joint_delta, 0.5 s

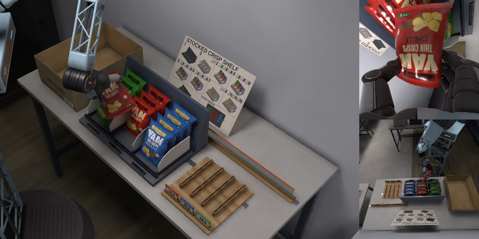R joints -27 68 -29 140 -53 -83 -124, 483 151 252, 32 66 -68, -92 5 -38, 75, tips 0 -50 176, 30 49 178, 0 48 178, -30 48 178. Torso joints 871. Base. Camera 553 -1256 1472, 11 69 -72, 99 -16 0

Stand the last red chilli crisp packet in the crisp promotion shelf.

R675571639491671372624498t500502500i500498500m500499500r500500500 B500500500
